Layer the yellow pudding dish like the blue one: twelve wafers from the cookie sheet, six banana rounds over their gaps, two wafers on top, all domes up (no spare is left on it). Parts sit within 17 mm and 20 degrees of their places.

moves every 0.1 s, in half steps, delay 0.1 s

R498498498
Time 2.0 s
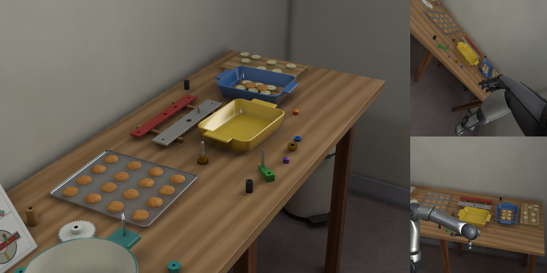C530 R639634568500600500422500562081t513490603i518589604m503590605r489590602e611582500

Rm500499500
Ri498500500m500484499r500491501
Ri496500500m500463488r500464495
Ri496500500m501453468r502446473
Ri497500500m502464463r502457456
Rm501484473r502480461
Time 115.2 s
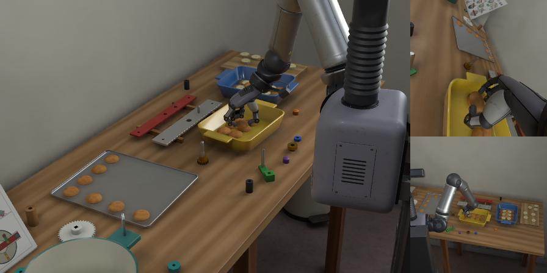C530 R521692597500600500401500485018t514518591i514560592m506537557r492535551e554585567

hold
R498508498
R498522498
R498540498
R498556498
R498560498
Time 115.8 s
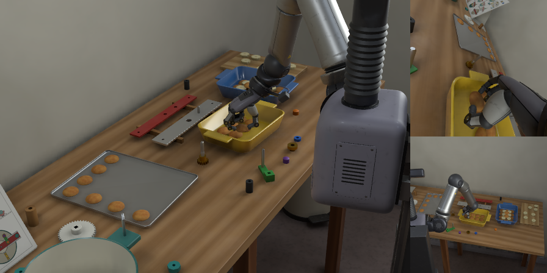C530 R520696597500600500401500485018t514518591i514559592m506537557r492535551e554587570

R500558498e495538548
R500546498
R500532498
R500518498
hold
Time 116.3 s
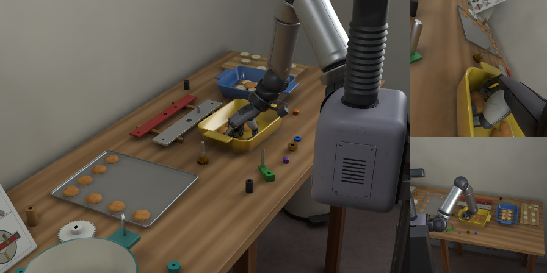C530 R520706597500600500401500485018t514518591i514559592m506537557r492535551e554593579

R500502498
hold
hold
R500500498t499501500i500499500
Rt499500500i500500501
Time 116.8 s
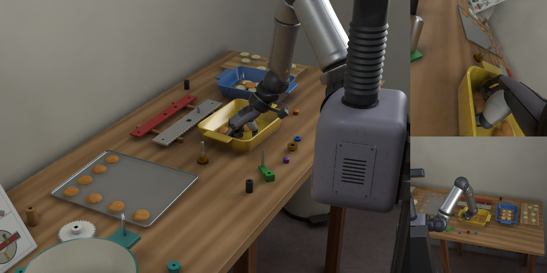C530 R520707597500600500401500485018t514518591i514559591m506537557r492535551e554594580

R500498498t500498500i500502500
R500496498t500497500i500503500
R500486498t500496500i499504500
R500470498
R500450498t500499500i500503500m500500502r500499502
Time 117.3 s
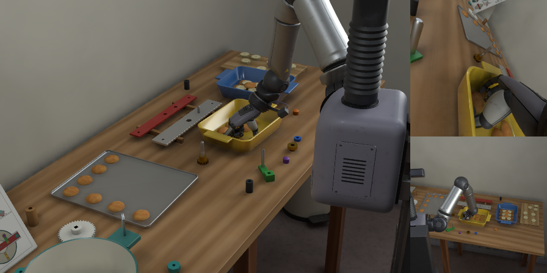C530 R520706597500600500401500485023t514514591i514563591m506537557r492535551e554594579

R498430496i500502500m500500504r500499503
R491408491m500500504r500499503
R480394482500498500500m500500503r500500502e495444403
R454400459r500500502e486450392
R429416435500496500500m500500501e478462391
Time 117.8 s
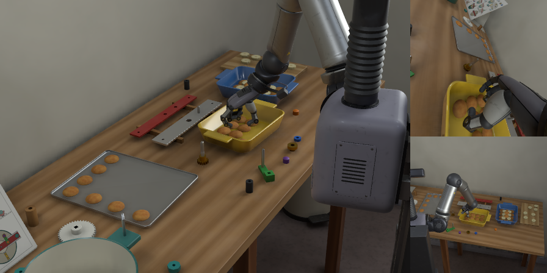C530 R519690596500600500401500485025t514514591i514565591m506537561r492534554e555585568

R407444415500492500500e471478406
R394468405500490500500
R389486401500490500500
R387496398500490500500
R387500396500490500500e454512440
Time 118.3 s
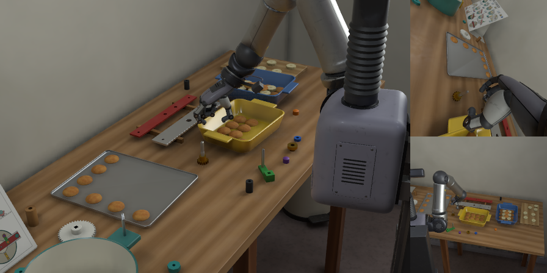C530 R500681579500600500402500480024t514514591i514565591m506537562r492534556e549580549

R387500394500490500500e451518440
R385498396500490502500e451522438
R385500396498490502500e459522457
R387500396498490502500e463524472
R387500396498490500500e465524488
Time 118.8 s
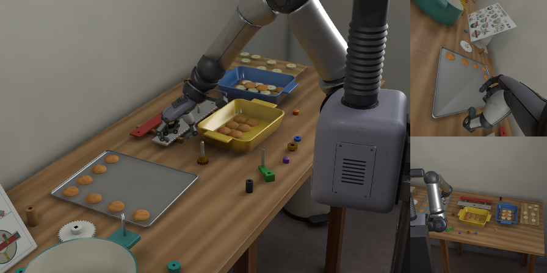C530 R477681559501600500404501473024t514514591i514565591m506537562r492534556e540583537

R387498396500490500500e462526496
R387500398500490502500e456532499
R391510401500490502500e450542500
R398522408500492502500e444550500
R414540424500494502500e443556504
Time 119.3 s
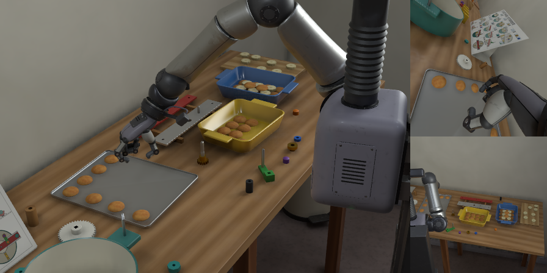C530 R455682538501600500406501466024t514514591i514565591m506537562r492534556e531589534

R434554440500496502500e446558512
R456562461
R474560477500498502500
R487548488
R497536494
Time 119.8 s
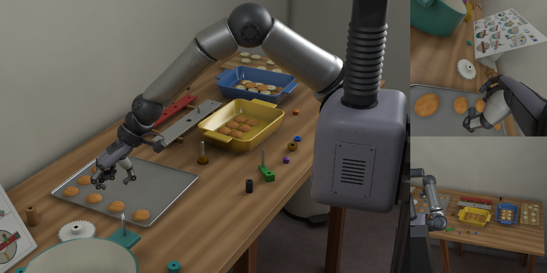C530 R444693528501600500407501464024t514514591i514565591m506537562r492534556e521600536

R500520496
hold
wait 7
R502500498
R504500498
R506502499500500498500e501500508
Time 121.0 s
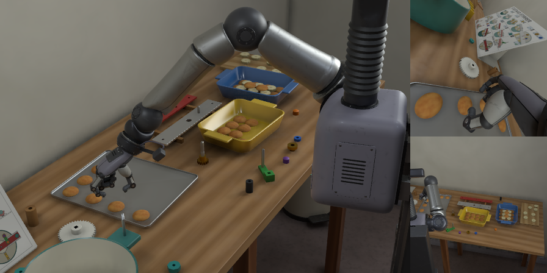C530 R443697528500600500407500463024t514514591i514565591m506537562r492534556e519603538

R508504497500500496500e500502514
R510506497499500494500e500504520
R512508497499500492500e499504524
R512508499501498492500e501506528
R510506499e500506532
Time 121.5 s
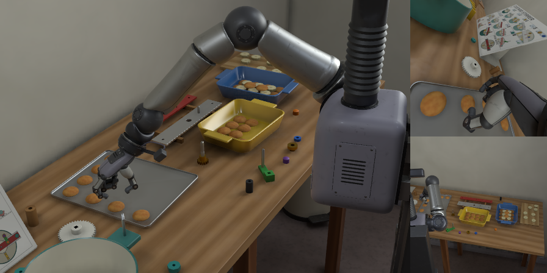C530 R445698528503600500407503463024t514514591i514565591m506537562r492534556e519604541

Re502506534
R502500500e502506536
R498496500502502502500e502508536
R494494501502502504500e504508535
R492490501499502506500e504508533
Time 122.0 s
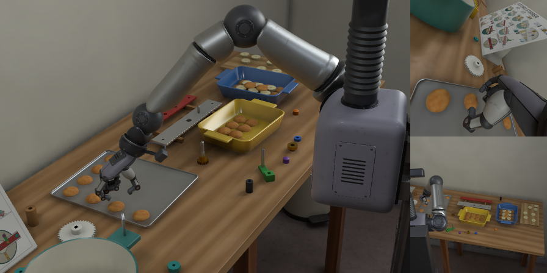C530 R446699528505600501407505463024t514514591i514565591m506537562r492534556e519605548

R490490501499500508500e505508529
R490488501499500508500e503506525
R492490499499500506500e502506518
Re501504512
hold
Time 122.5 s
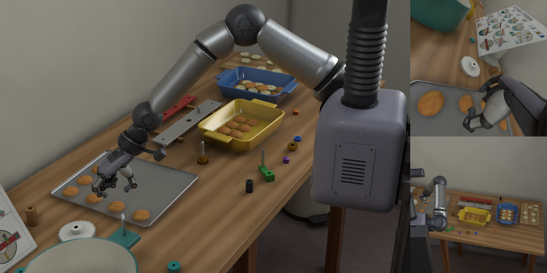C530 R444697528501600500407501463024t514514591i514565591m506537562r492534556e520606553

hold
R500498498
hold
hold
hold
Re501506512
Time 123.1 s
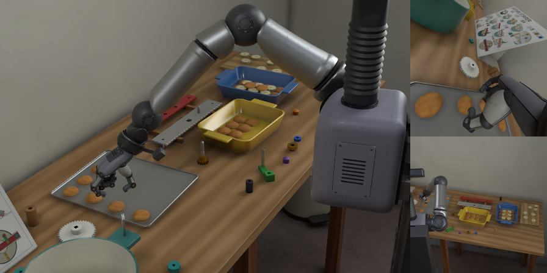C530 R443697528500600500407500464024t514514591i514565591m506537562r492534556e520606554

Re502510520
Re503514529
Re504516533
Re504518535
Re505524541
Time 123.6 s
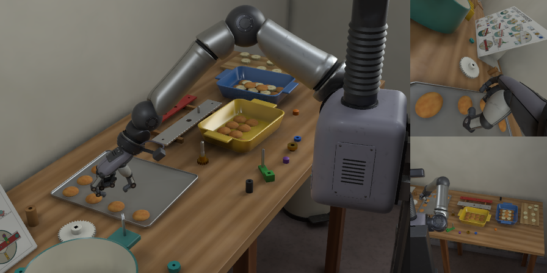C530 R443697528501600500407501463024t514514591i514565591m506537562r492534556e520608558

Re505532547
Re508540555
Re507552559
Re509562561
Re511572562
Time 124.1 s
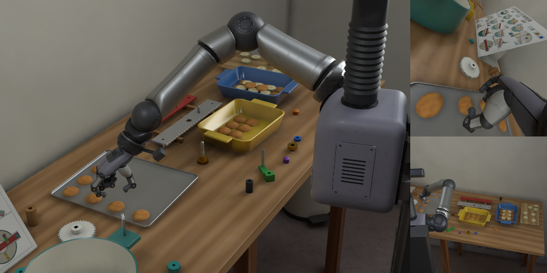C530 R443697528501600500407501463024t514514591i514565591m506537562r492534556e521615567

R500498500e512580558
Re512588552
R500498502e512578540
Re509554525
hold
